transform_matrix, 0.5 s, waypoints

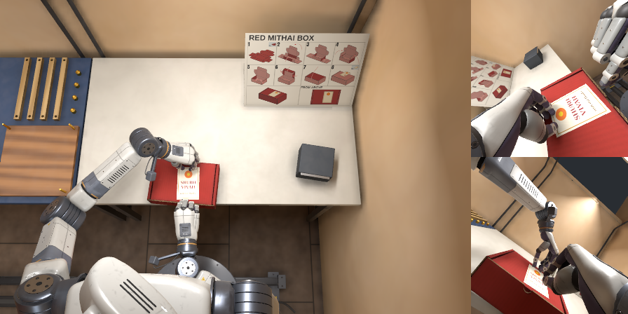R 360 -16 921, 72 6 -69, 69 6 72, 0, tips 15 40 124, 17 51 126, 7 44 69, -9 41 60, -21 40 55. L 493 -14 888, -8 -1 -100, -8 100 -1, 13, tips 15 -33 124, 21 -61 125, 4 -61 125, -12 -62 122, -28 -63 109. Base. Camera 134 -192 2188, 29 1 -96, 2 -100 0
right matrix: -0.080 0.690 0.720 0.360 0.997 0.057 0.056 -0.016 -0.003 0.722 -0.692 0.921; gripper: 0.000; thumb: 0.015 0.040 0.124; index: 0.017 0.051 0.126; middle: 0.007 0.044 0.069; ring: -0.009 0.041 0.060; little: -0.021 0.040 0.055
left matrix: -0.994 -0.077 -0.078 0.493 -0.076 0.997 -0.015 -0.014 0.079 -0.009 -0.997 0.888; gripper: 0.013; thumb: 0.015 -0.033 0.124; index: 0.021 -0.061 0.125; middle: 0.004 -0.061 0.125; ring: -0.012 -0.062 0.122; little: -0.028 -0.063 0.109
base: 0.000 0.000 0.000

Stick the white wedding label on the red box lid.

right matrix: -0.081 0.707 0.703 0.367 0.997 0.058 0.056 -0.037 -0.001 0.705 -0.709 0.925; thumb: 0.014 0.033 0.124; index: 0.016 0.060 0.126; middle: 0.007 0.044 0.072; ring: -0.010 0.041 0.062; little: -0.021 0.040 0.057
left matrix: -0.993 -0.079 -0.084 0.493 -0.079 0.997 -0.008 -0.012 0.085 -0.001 -0.996 0.893; gripper: 0.016; thumb: 0.015 -0.032 0.124; middle: 0.004 -0.067 0.127
